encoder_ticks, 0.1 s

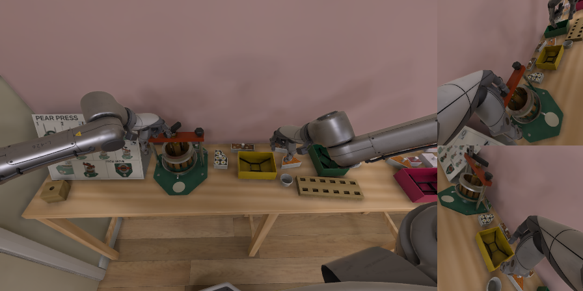R joints 71 92 -115 130 9 -30 90, 504 -352 1057, 0 0 -100, 96 27 0, 29, tips 13 20 134, 16 82 135, 7 47 80, -11 43 71. L joints 61 50 -68 114 55 -55 31, 627 64 1100, 0 0 -100, -64 77 0, 58, tips 10 0 134, 16 -102 136, 7 -47 80, -11 -43 72. Torso joints 903. Base. Head -15 48. Camera 132 -22 1599, 64 -17 -75, -26 -97 0
2854,3091,743,3527,2148,1701,3068,29,13,20,134,16,82,135,7,47,80,-11,43,71,2742,2612,1273,3349,2678,1425,2406,58,10,0,134,16,-102,136,7,-47,80,-11,-43,72,903,0,0,2048,1877,2595

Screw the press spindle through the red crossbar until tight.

2854,3091,743,3527,2148,1701,3068,29,13,19,134,16,82,135,7,47,80,-11,43,71,2742,2617,1274,3343,2686,1429,2397,58,10,0,133,16,-100,136,7,-47,80,-11,-43,72,903,0,0,2048,1878,2594
